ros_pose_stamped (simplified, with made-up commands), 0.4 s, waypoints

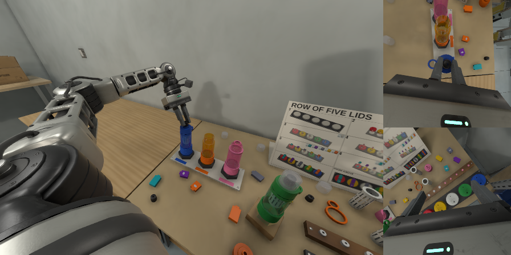R 461 -359 1109, 49 -9 -87, -17 -99 0, 110. L 417 406 999, 0 -50 -87, -100 0 0, 21. Base. Head 44 33. Camera 104 62 1276, 60 58 -55, 70 -71 0
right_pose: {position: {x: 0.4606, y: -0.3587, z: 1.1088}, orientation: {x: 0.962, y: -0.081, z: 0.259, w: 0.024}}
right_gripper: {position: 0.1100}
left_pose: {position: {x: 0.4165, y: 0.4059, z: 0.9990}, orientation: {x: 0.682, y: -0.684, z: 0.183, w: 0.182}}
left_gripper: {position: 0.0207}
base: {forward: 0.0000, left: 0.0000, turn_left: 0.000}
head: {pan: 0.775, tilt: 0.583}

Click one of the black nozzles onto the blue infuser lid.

right_pose: {position: {x: 0.4605, y: -0.3588, z: 1.1086}, orientation: {x: 0.962, y: -0.081, z: 0.259, w: 0.024}}
left_pose: {position: {x: 0.4165, y: 0.4059, z: 0.9980}, orientation: {x: 0.682, y: -0.684, z: 0.183, w: 0.182}}
left_gripper: {position: 0.0387}
